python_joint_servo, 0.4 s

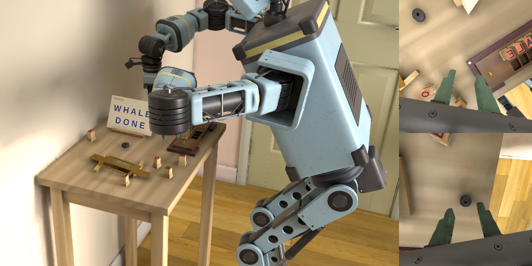R joints 125 15 -106 83 -82 77 -130, 545 -51 59, 0 -1 -100, 29 -96 1, 39. L joints 125 59 -104 140 -105 70 38, 381 188 75, 19 -18 -96, -72 -69 -1, 34. Torso joints 378. Base. Camera -129 1587 863, 25 -85 -46, -95 -31 5
right.servo_j([2.186, 0.263, -1.854, 1.449, -1.436, 1.342, -2.276])
right.gripper.move(0.039)
left.servo_j([2.182, 1.028, -1.818, 2.449, -1.833, 1.219, 0.658])
left.gripper.move(0.034)
torso.move(0.378)
base.move(0.000, 0.000, 0.000)

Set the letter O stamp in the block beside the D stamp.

right.servo_j([2.188, 0.264, -1.853, 1.450, -1.435, 1.343, -2.276])
left.servo_j([2.164, 1.219, -1.803, 2.408, -1.815, 1.321, 0.892])
